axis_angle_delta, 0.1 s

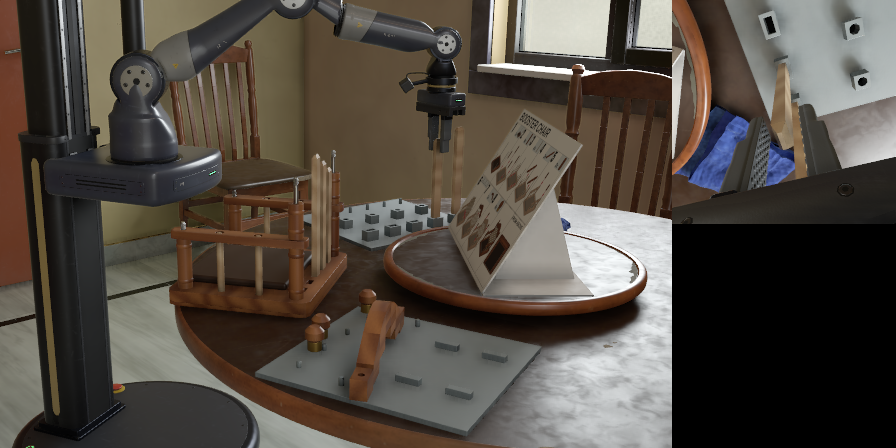R 638 288 193, 0 -1 -100, -84 54 0, 26. Base. Camera 1131 -1525 535, -36 89 -27, 93 38 1

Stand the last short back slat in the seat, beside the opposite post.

position: 0.0 0.0 -0.3; rotation: 0.44 -0.89 0.08 0.1
base: 0.0 0.0 0.0
